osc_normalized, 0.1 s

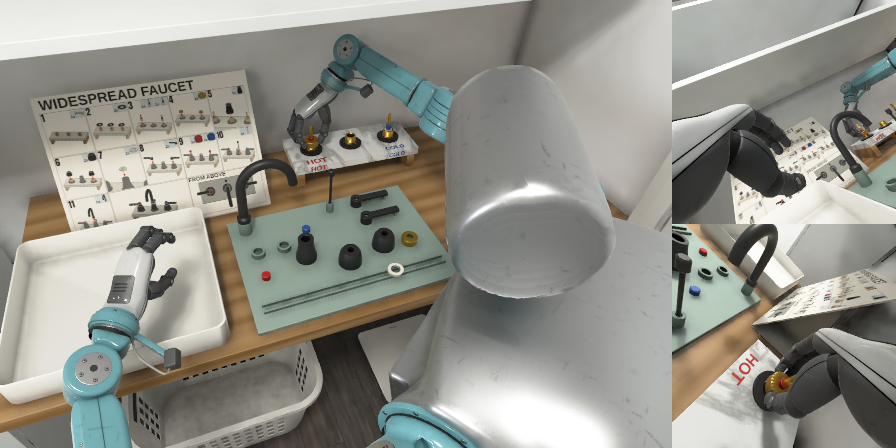R 659 -374 92, 0 0 -100, 56 83 0, 28, tips 16 26 124, 22 67 125, 4 69 125. L 588 109 148, 35 -78 -52, -37 39 -84, 40, tips 15 -19 124, 21 -75 125, 4 -74 125. Base. Camera 81 375 709, 40 -60 -69, -82 -57 2

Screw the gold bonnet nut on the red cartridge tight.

[0.004, -0.001, -0.001, -0.001, 0.001, -0.172, 0.74, 0.000, 0.000, 0.000, -0.002, -0.006, 0.004, 0.000, 0.000, 0.000, 0.000, 0.000, 0.000, 0.000, 0.000, 0.000, 0.16, 0.000, 0.000, 0.000, 0.000, 0.000, 0.000, 0.000, 0.000, 0.000, 0.000, 0.000, 0.000]
